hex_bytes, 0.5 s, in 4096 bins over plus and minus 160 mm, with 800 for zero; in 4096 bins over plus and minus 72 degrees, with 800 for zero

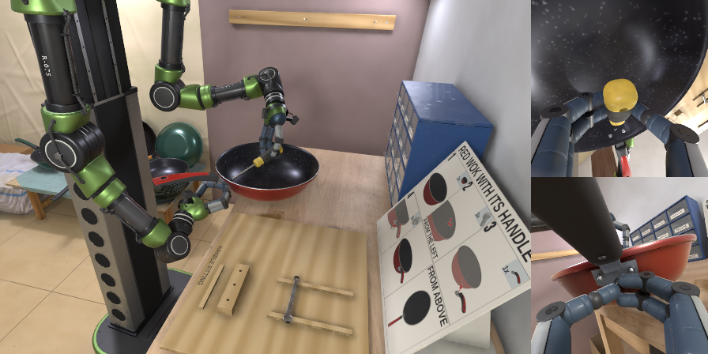R -106 509 850, 77 -34 53, 61 19 -77, 0, tips 0 -8 129, 12 8 130, -12 3 128. L 22 441 935, -12 90 -41, 40 -34 -85, 25, tips 0 21 144, 12 -21 145, -12 -21 146. Base. Camera 1439, 1 49 87, 100 -2 0

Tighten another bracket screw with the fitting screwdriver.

800800800800800800FFF8008008008008008008008008008057FE7FD7CC802830EB8800800800800800800800800800800800800
